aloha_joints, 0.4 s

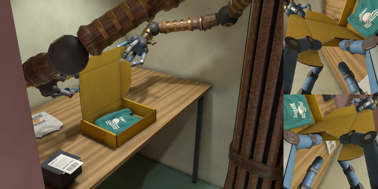R joints 41 50 -84 69 118 -66 -29, 708 -9 275, -11 91 -41, 85 30 44, 60, tips 0 -40 179, 40 0 179, 0 40 179, -39 0 179. L joints 71 63 -104 68 139 -71 -45, 663 354 274, 11 -91 -41, -89 9 -44, 60, tips 0 40 179, 40 0 179, 0 -40 179, -39 0 179. Torso joints 596. Base. Camera -461 1039 829, 64 -64 -43, -71 -70 -1
[1.239, 1.096, -1.815, 1.185, 2.429, -1.240, -0.790, 0.31, 0.000, 0.040, 0.179, 0.040, 0.000, 0.179, 0.000, -0.040, 0.179, -0.039, 0.000, 0.179, 0.713, 0.868, -1.473, 1.200, 2.059, -1.148, -0.503, 0.31, 0.000, -0.040, 0.179, 0.040, 0.000, 0.179, 0.000, 0.040, 0.179, -0.039, 0.000, 0.179, 0.596, 0.000, 0.000, 0.000]

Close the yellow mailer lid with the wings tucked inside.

[1.260, 1.094, -1.832, 1.228, 2.415, -1.216, -0.736, 0.31, 0.000, 0.040, 0.179, 0.040, 0.000, 0.179, 0.000, -0.040, 0.179, -0.040, 0.000, 0.179, 0.735, 0.855, -1.493, 1.238, 2.045, -1.129, -0.453, 0.31, 0.000, -0.040, 0.179, 0.040, 0.000, 0.179, 0.000, 0.040, 0.179, -0.040, 0.000, 0.179, 0.597, 0.000, 0.000, 0.000]
